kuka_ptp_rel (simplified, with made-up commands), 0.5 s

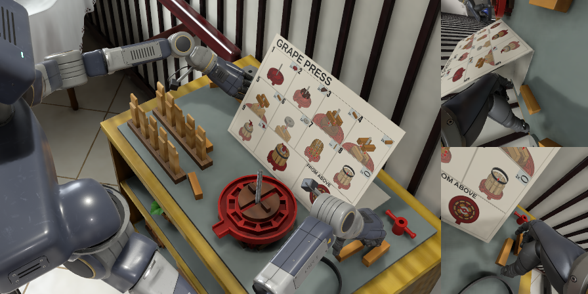R joints 57 62 -75 77 47 -61 20, 607 -341 62, 0 0 -100, 100 -6 0, 58, tips 15 -3 124, 16 97 125, 6 44 74, -10 41 66, -21 39 60. L joints 39 60 -70 56 95 -45 -110, 698 197 60, 71 2 -71, -2 100 0, 65, tips 15 9 124, 15 -99 126, 6 -44 74, -10 -40 66, -22 -39 60. Torso joints 601. Base. Camera -27 -725 1143, 38 55 -75, 82 -57 0

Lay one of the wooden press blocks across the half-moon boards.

R: PTP_REL {A1 -0.02, A2 -0.03, A3 -0.02, A4 -0.06, A5 -0.02, A6 0.05, A7 -0.01}
R: GRIP(58.2)
L: PTP_REL {A1 -0.66, A2 -1.49, A3 0.46, A4 -1.63, A5 0.30, A6 0.64, A7 -2.36}
L: GRIP(58.6)
L: SET_thumb({thumb_x 0.0, thumb_y -9.0, thumb_z 1.0})
L: SET_index({index_x 0.0, index_y 6.2, index_z 0.6})
